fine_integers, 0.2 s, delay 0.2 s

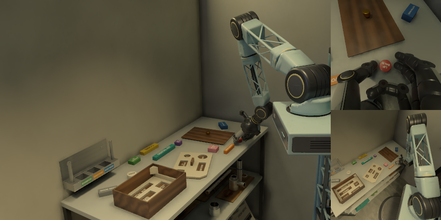R 278 -597 26, 43 -47 -77, -72 -70 3, 44, tips 0 -35 176, 30 32 179, 0 32 179, -30 -25 119. Camera 395 1313 838, 16 -94 -31, -99 -14 -6
27849,-59730,2574,25048,-10436,8818,4353,0,-3483,17597,3034,3200,17853,0,3200,17853,-3034,-2521,11905

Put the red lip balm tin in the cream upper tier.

27842,-59735,2604,25043,-10433,8816,3373,0,-2883,17597,3034,3205,17847,0,2800,17953,-3034,-2529,11975
